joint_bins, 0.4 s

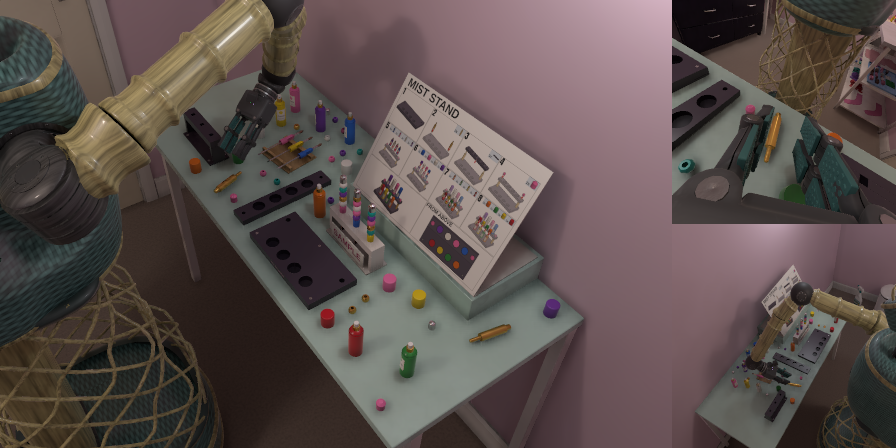R joints 112 -11 36 87 -13 -85 28, 525 122 871, -77 -28 -57, -34 94 0, 36. Torso joints 653. Base. Camera 25 -1104 1901, 39 59 -71, 83 -55 0

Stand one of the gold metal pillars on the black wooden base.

120 128 121 137 125 145 127 73 128 128 128 128
